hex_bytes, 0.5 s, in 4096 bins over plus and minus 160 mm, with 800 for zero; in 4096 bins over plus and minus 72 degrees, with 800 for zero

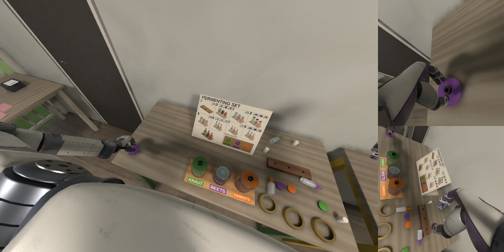R 567 341 132, 0 100 0, -50 0 87, 44, tips 15 17 124, 24 76 125, 6 77 125, -10 40 66, -21 39 60. L -369 724 386, 0 100 3, -5 3 -100, 34, tips 15 -22 125, 24 -71 126, 7 -71 125, -10 -40 66, -21 -39 59. Base. Head 20 52. Camera 768, 0 79 61, 100 0 0

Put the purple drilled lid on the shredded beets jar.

8008008008008008008908008008008008008008008008008008008008008008008048038E48058087F9A67800800800800800800800800800800800800800800800800800800800800
